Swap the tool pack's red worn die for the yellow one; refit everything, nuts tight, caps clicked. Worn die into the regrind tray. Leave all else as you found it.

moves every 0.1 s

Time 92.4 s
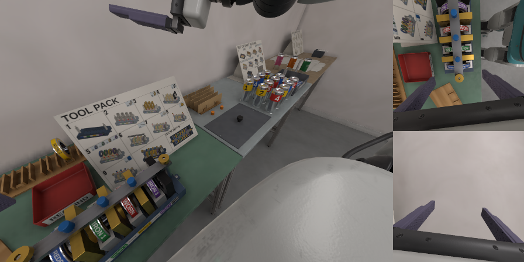C542 R460487337406488531523408533128e597490300 L424570254500600500577500437128e387505188 E461541

E386436
E394440
E420454
hold
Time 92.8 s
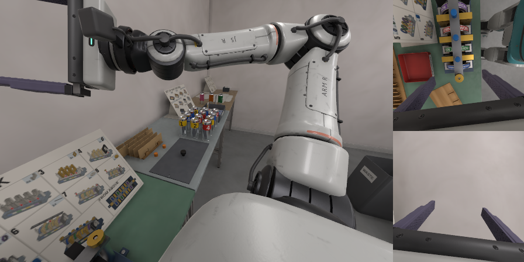C528 R418493308401488489507408540128e558496332 L420575218500600500597500475128e415511142 E437527

hold
hold
hold
hold
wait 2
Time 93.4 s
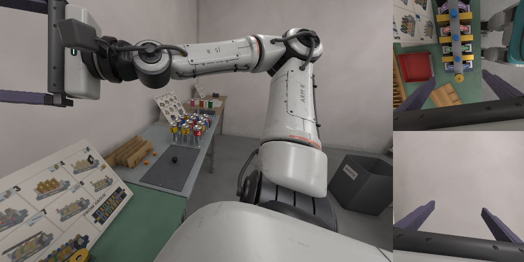C526 R415493305402488485505408540128e553496335 L421576214500600500598500479128e418511139 E434526

R512512514499499498500
R523524527499497496500
R525529530499495496500
R521530528499495496500
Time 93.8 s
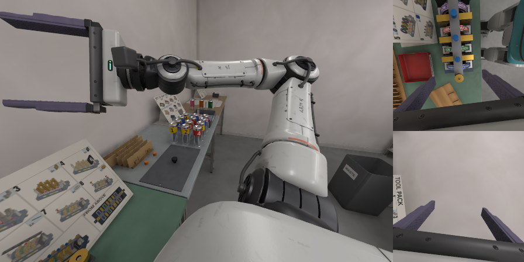C526 R421500312402491482501409541128e562511341 L420576214500600500598500479128e418511139 E434526

R514530524499495497500
R510529521499495497500
R506528519499495497500
R504526516499496498500
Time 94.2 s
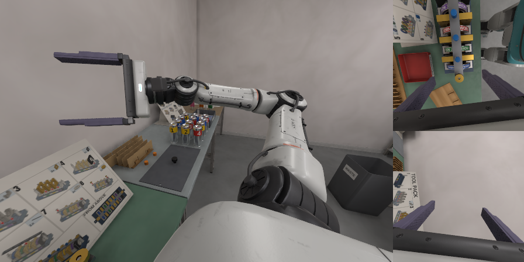C526 R427514324404495473492410542128e566531347 L421576214500600500598500479128e418511139 E434526

R502525514499497499500
R500524512499497499500
R497526510499498500500
R495527510499499501500
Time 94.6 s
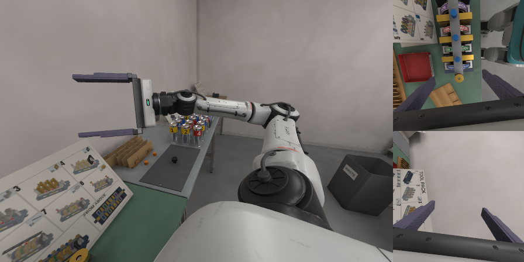C526 R427525329405495469490410543128e566539348 L421576214500600500598500479128e418511139 E434526

R494526509498500501500
R494525508498501501500
R492524506499502501500
R489520504499503501500
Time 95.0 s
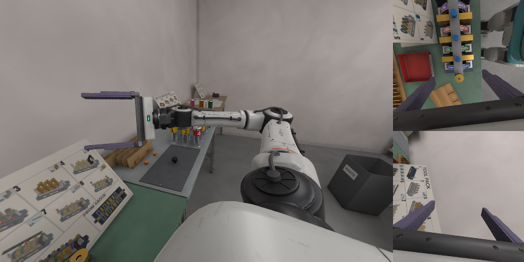C526 R424536332405493470492411546128e563543350 L421576214500600500598500479128e418511139 E434526

R485511502498506500500
R481503499498509499500
R480501494500510495500
R483503490501510492500
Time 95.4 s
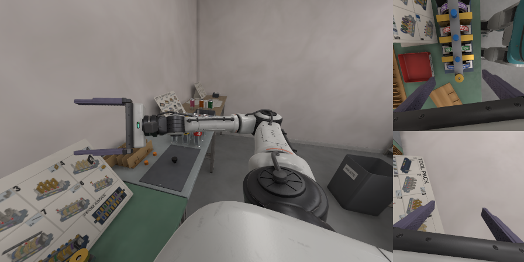C526 R416539332402495481495412548128e557546352 L421576214500600500598500479128e418511139 E434526

R489506490501508491500
R496510492502506490500
R505511500501504490500
R511511506500503491500
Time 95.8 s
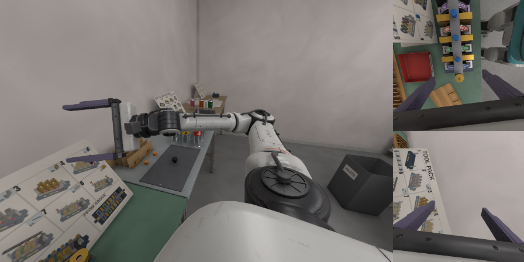C526 R415543329401510491487413547128e554546354 L421576214500600500598500479128e418511139 E434526

R507510499500501490500
R500509487501499487500
R497510478502497484500
R499510474502497484500e472494507 Le500500501
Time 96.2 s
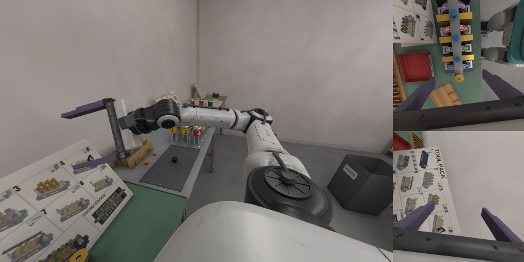C526 R416547326404525491473416546128e549545355 L421576214500600500598500479128e418511139 E434526

R502511472502497483500e470491506
R505512472502497483500
R505514473503497483500
R505515474503497483500
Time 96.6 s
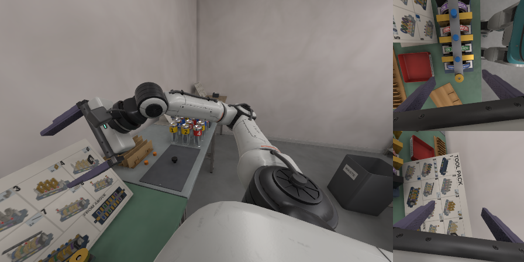C526 R418552312416552487447425541128e536541357 L421576214500600500598500479128e418511139 E434526

R506515475503497483500
R506515475503497483500
R507515475503497483500
R508515475503497483500
